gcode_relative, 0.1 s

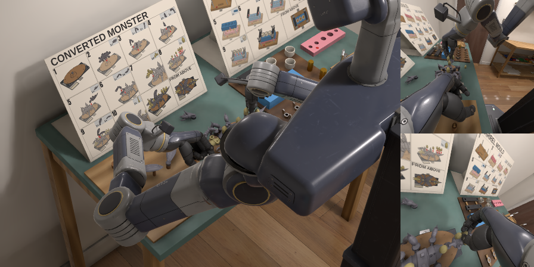R 449 -180 80, 0 1 -100, 69 -72 0, 3, tips 15 38 124, 24 55 125, 6 58 125, -10 43 56, -22 42 51. L 368 53 79, -69 -17 -70, -23 97 0, 13, tips 15 -27 125, 15 -67 126, 7 -44 74, -10 -40 66, -21 -39 60. Base. Camera -402 787 1345, 50 -46 -73, -66 -75 1

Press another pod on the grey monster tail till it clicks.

T1 G91 G1 X0.0 Y0.0 Z0.0 A0.0 B0.0 C0.0 S0.0
T1 M100 (ring) 0.0 -0.5 1.1
T1 M100 (little) 0.3 -0.5 1.5
T2 G91 G1 X0.0 Y0.0 Z0.0 A0.0 B0.0 C0.0 S13.6
